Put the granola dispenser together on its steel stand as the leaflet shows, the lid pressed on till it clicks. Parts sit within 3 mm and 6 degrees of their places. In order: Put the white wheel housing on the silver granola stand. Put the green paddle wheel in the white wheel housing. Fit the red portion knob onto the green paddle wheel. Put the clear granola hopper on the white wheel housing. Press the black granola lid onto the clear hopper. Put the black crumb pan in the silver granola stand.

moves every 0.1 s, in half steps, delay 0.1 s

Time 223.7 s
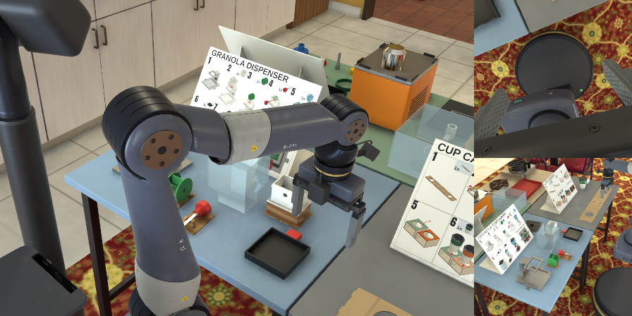C535 R546671442500600500574500433110e474596401

hold
B502503501
B506511505
B511522511
B516533516
B521543520
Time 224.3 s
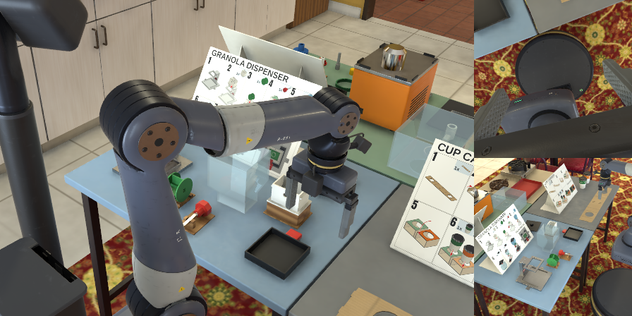C535 R542671450500600500575500434110e473596406

B524549523
B527555527
B527557528
B528559528
B527557526
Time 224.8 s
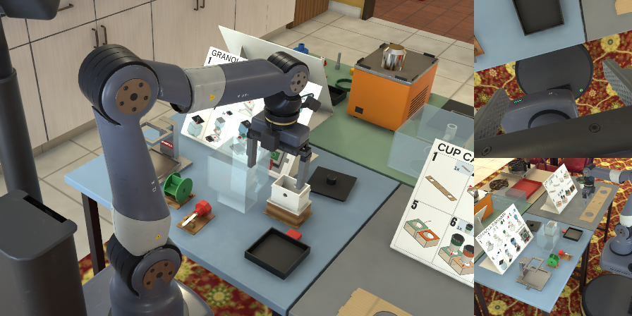C535 R524671486500600500581500442110e459596434

B525552524
B522545522
B519537519
B514528514
B508516508
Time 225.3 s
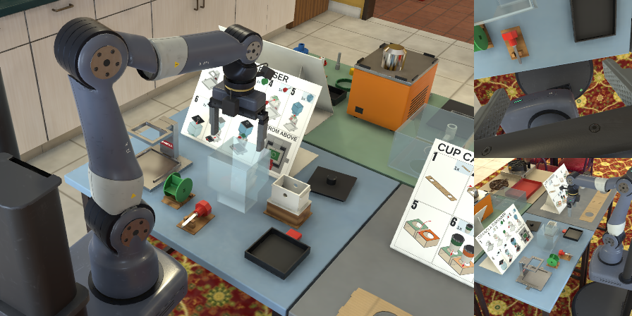C535 R505671516500600500586500449110e444596460

hold
hold
hold
hold
hold
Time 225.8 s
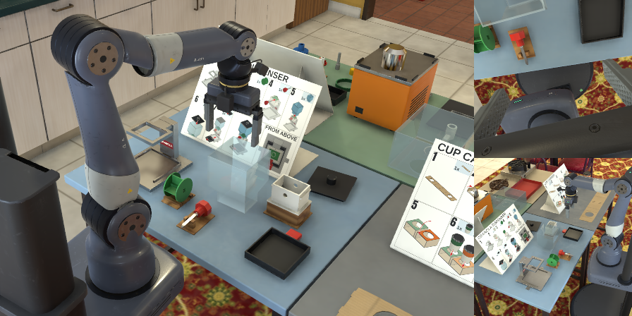C535 R503671519500600500586500449110e442596464

hold
R502502502500494500476
R507506503500486500500
R518516507500476500500
R527526513500466500500
R539538518500458500500
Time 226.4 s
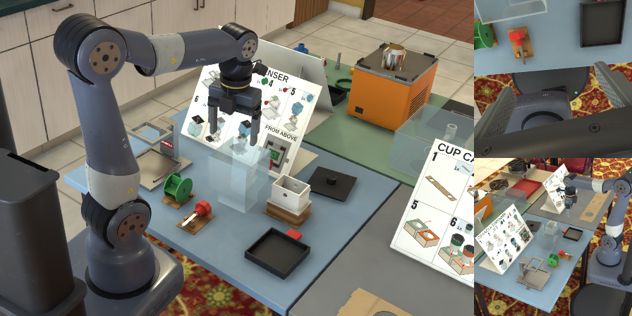C535 R505672520500600500591500458088e443596465

R548548523500454500500
R555554527500452500500
R557558529500452500500
R560560530500452500500
R561562530500452500500
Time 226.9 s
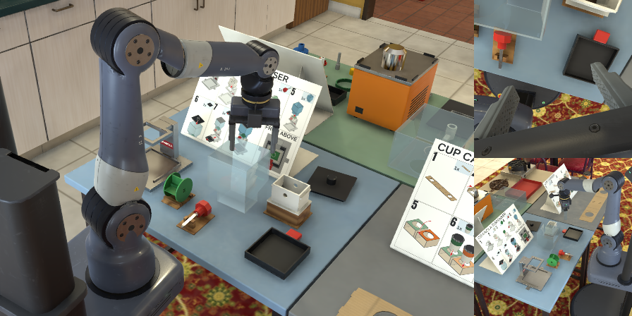C535 R517685526499600500600501499086e457597477

R561560530502452498500
R561558530502452498500
R559558528502454500500
R559558528500454500500
R554552525500454498500
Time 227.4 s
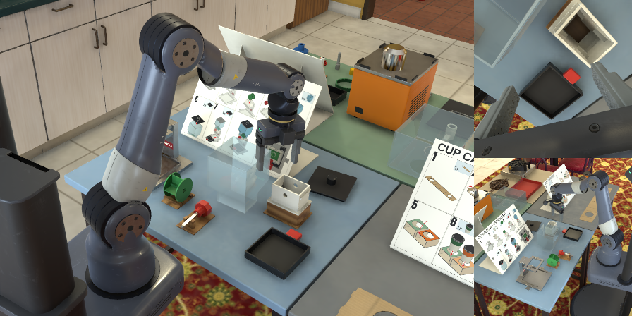C535 R534702535499600500590501543086e476604490

R550550524502452498500
R541542522502456500500
R532532516500460500500
R518518508500470498500
R509508502502482498500
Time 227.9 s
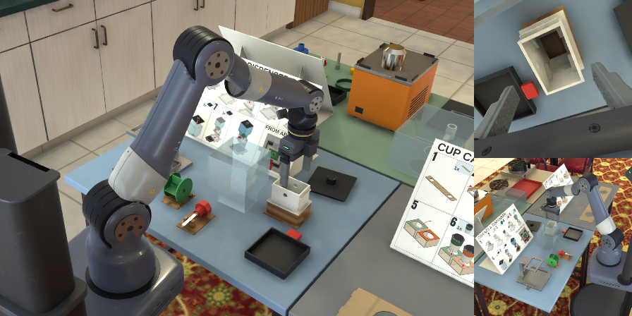C535 R547714541499600500565501576086e489613498

hold
hold
R500498500500500500500
hold
hold
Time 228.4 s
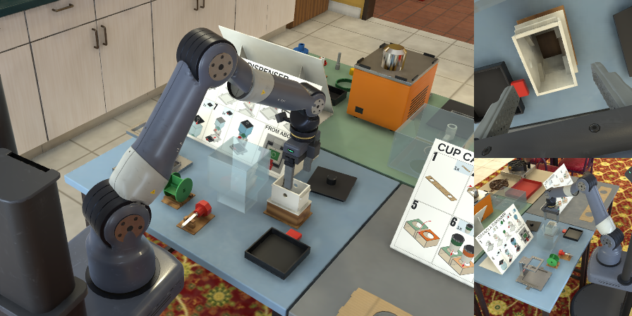C535 R548716542500600500558500581086e490614499

hold
hold
R498498498
hold
hold
R500498498
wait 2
R494500501
R487504505
R483516506
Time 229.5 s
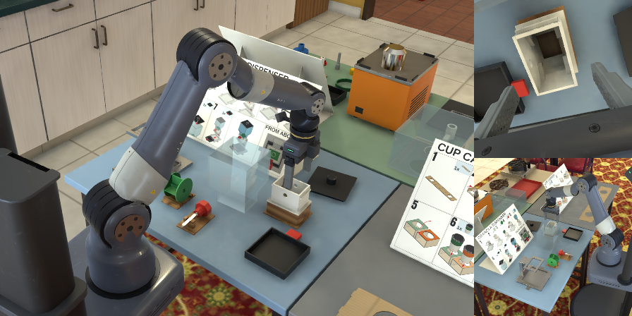C535 R548716542500600500558500581086e489614499

R485528505
R488540502
R496546501
R498544498
R500530498500500500460
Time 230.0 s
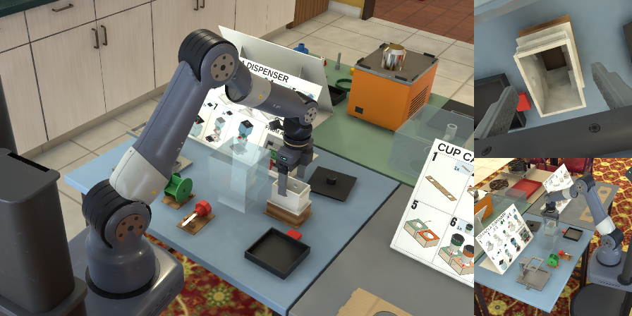C535 R545724543500600500558500581086e491616502

R500518498500500500460
R500510498500500500460
R500504498500500500460
R500500498500500500460
R500498500500500500460
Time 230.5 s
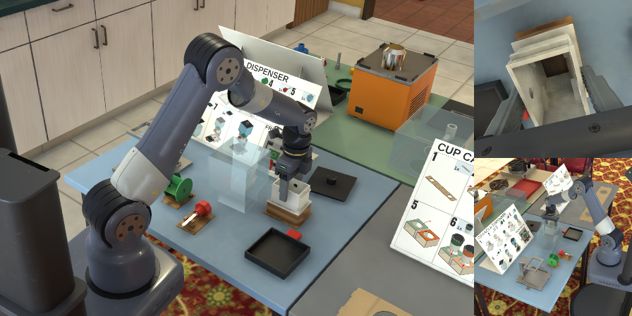C535 R545729543500600500558500581059e493618503

R498498500500500500490
R498498498502500500490
R500498498502500500490
R500500498500500500500
hold
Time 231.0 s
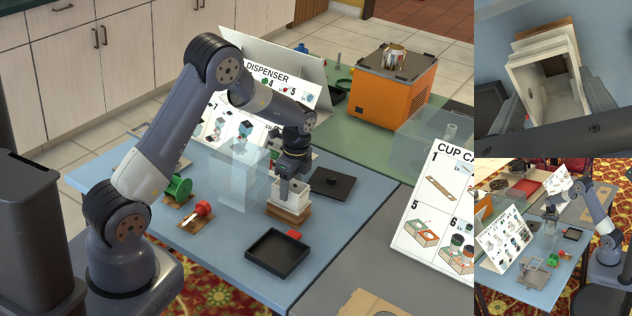C535 R545729543500600500558500581058e493618503

hold
hold
R500490498
R500478498
R500458500
R500438500
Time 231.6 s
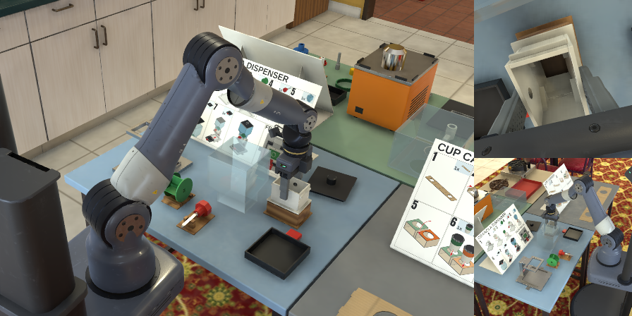C535 R544727543500600500558500581058e492617502

R498422500
R496406501
R495394503
R491386504
R481384508
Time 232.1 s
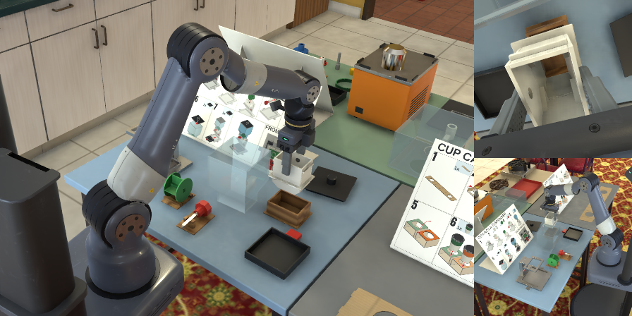C535 R544705543500600500558500581058e484610497

R472386512
R462392516
R454400522500502500500
R439412529
R427426534
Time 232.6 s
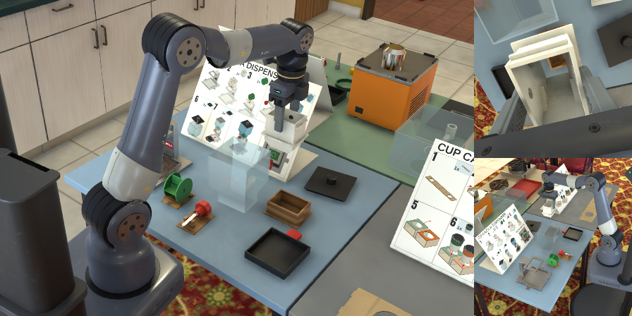C535 R535675547500600500559500581058e473604492

R412442539
R403458545
R398478548
R394494549500502502500
R393508547
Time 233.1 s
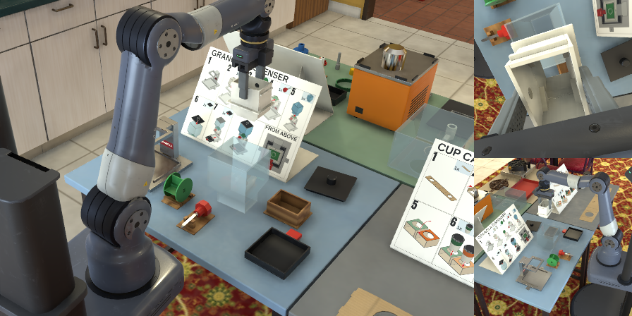C535 R512662559501600500559500581058e462600490

R395518546
R401526545
R405532542
R407538542
R407544542500502500500
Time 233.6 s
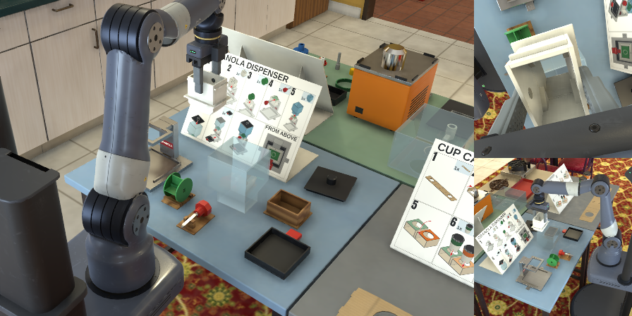C535 R484667571500600500560500580058e455600493

R407548542
R409550542
R411554541502500502500
R412554539
R423550534
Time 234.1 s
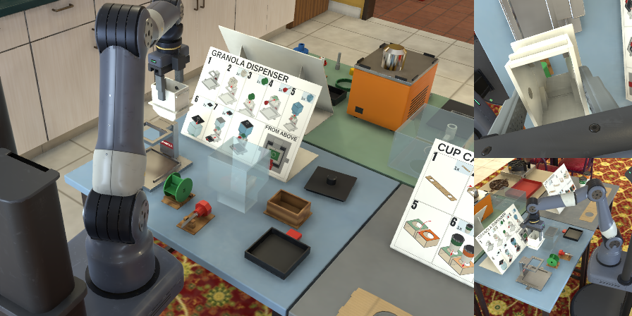C535 R459681583501600499560500580058e449603502

R435544530500502502500
R457530519
R475518509
R490506502
hold
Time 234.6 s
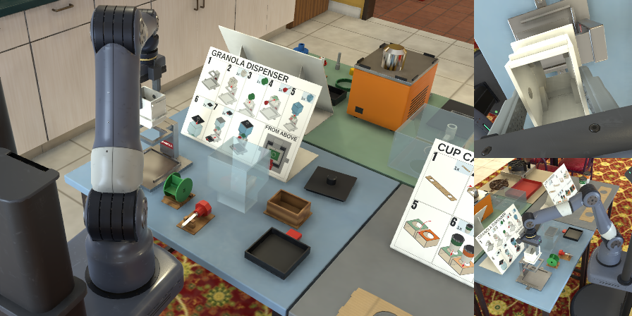C535 R444691590500600500561500579058e445606510

hold
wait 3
R504498497
hold
hold
R502498498
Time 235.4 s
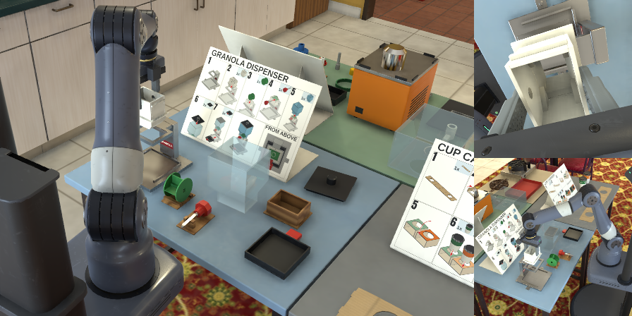C535 R443691590500600500561500579058e445607510

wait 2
R501500496
R501502496
R503504493
R503508493
R501516494
R501524496
